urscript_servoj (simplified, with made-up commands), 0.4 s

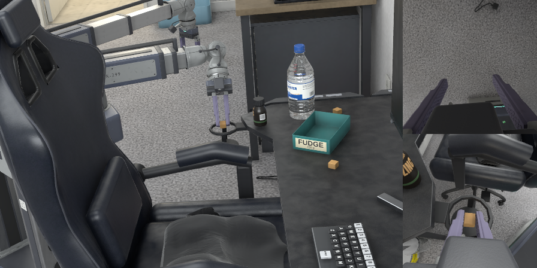R joints 29 22 14 -41 -98 100, 326 -500 752, -44 -49 -75, -74 67 0, 19. L joints 0 155 187 0 -90 0, 793 169 692, 0 0 -100, 0 -100 0, 80. Torso joints 441. Camera -964 -1912 1633, 58 69 -43, 73 -68 -10
right: servoj([0.5074, 0.022, 0.014, -0.7141, -1.7191, 1.7426])
right: rq_move(193)
left: servoj([-0.0007, 0.155, 0.187, -0.0006, -1.5711, 0.0007])
left: rq_move(0)
set_torso([0.441])

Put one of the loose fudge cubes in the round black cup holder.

right: servoj([0.6581, 0.018, 0.009, -0.4459, -1.6053, 1.6397])
right: rq_move(199)
